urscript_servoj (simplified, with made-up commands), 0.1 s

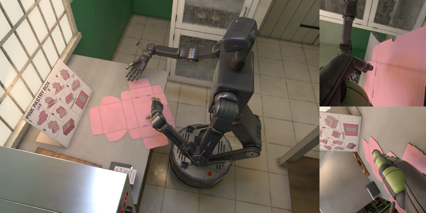R joints 38 24 -19 56 116 -74 65, 584 -134 939, -4 88 47, 48 43 -76, 29, tips 56 104 74, 27 141 100, 5 153 101, -18 145 97, -40 124 85. L joints 7 23 -11 117 69 -74 -87, 417 93 843, 55 -29 -78, 24 95 -18, 96, tips 15 12 123, 20 -102 126, 4 -106 125, -13 -107 122, -28 -104 102. Torso joints 400. Base. Camera 251 890 2075, 8 -56 -83, -98 -21 4
right: servoj([0.6624, 0.4227, -0.3330, 0.9828, 2.0173, -1.2916, 1.1295])
right: rq_move(179)
right: set_thumb([0.056, 0.104, 0.074])
right: set_index([0.027, 0.141, 0.100])
right: set_middle([0.005, 0.153, 0.101])
right: set_ring([-0.018, 0.145, 0.097])
right: set_little([-0.040, 0.124, 0.085])
left: servoj([0.1146, 0.4040, -0.1894, 2.0495, 1.1962, -1.2894, -1.5241])
left: rq_move(0)
left: set_thumb([0.015, 0.012, 0.123])
left: set_index([0.020, -0.102, 0.126])
left: set_middle([0.004, -0.106, 0.125])
left: set_ring([-0.013, -0.107, 0.122])
left: set_little([-0.028, -0.104, 0.102])
set_torso([0.400])
set_base([0.000, 0.000, 0.0000])

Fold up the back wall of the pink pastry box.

right: servoj([0.6703, 0.4225, -0.3515, 1.0113, 1.9946, -1.2106, 1.3131])
right: set_index([0.027, 0.144, 0.096])
right: set_little([-0.040, 0.125, 0.084])
left: servoj([0.0794, 0.3903, -0.2048, 2.0920, 1.1109, -1.2766, -1.4345])
left: set_index([0.021, -0.106, 0.124])
left: set_little([-0.028, -0.104, 0.103])
set_base([0.000, 0.000, -0.0001])
